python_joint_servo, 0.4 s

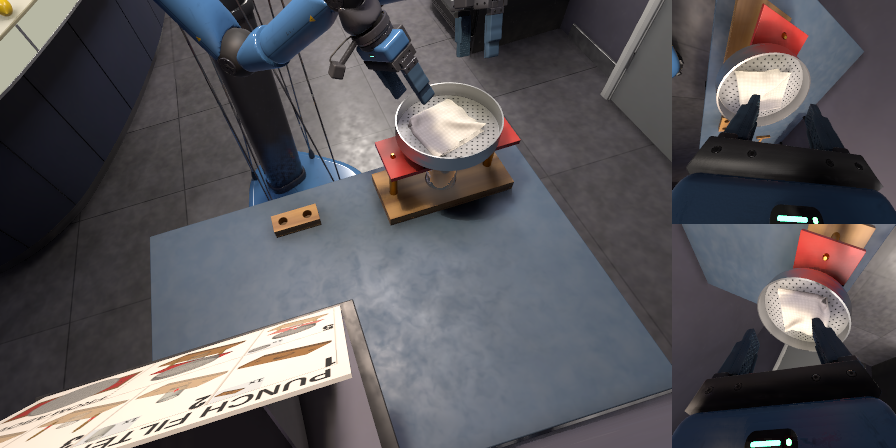R joints -29 31 98 3 -99 -63, 600 85 344, 42 29 -86, -90 0 -43, 75. L joints 14 25 109 24 -111 -94, 600 254 344, 42 -29 -86, 90 0 44, 65. Torso joints 813. Base. Camera 1061 -334 886, -49 22 -84, 58 80 -13
right.servo_j([-0.505, 0.539, 1.716, 0.050, -1.724, -1.107])
right.gripper.move(0.075)
left.servo_j([0.238, 0.429, 1.910, 0.423, -1.931, -1.642])
left.gripper.move(0.065)
torso.move(0.813)
base.move(0.000, 0.000, 0.000)

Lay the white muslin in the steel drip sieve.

right.servo_j([-0.490, 0.542, 1.749, 0.040, -1.735, -1.133])
left.servo_j([0.258, 0.450, 1.917, 0.436, -1.931, -1.655])
left.gripper.move(0.074)
